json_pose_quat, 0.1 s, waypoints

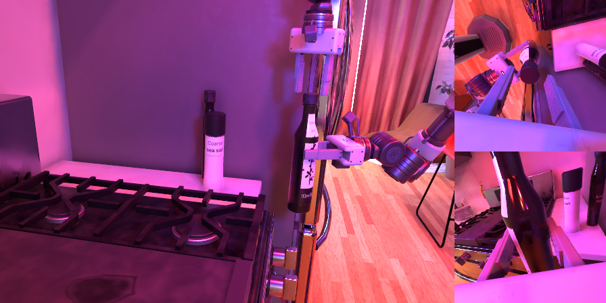R 541 -43 158, 94 35 0, 35 -94 0, 54. L 531 -46 299, 0 0 -100, 89 -45 0, 53. Camera 574 792 405, 17 -94 -30, -98 -18 4
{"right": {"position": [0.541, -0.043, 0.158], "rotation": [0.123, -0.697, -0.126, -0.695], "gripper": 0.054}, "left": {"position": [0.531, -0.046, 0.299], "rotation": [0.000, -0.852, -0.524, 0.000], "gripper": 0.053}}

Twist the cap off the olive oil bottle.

{"right": {"position": [0.542, -0.043, 0.159], "rotation": [0.122, -0.696, -0.126, -0.696], "gripper": 0.042}, "left": {"position": [0.533, -0.046, 0.277], "rotation": [0.003, -0.849, -0.529, -0.002]}}
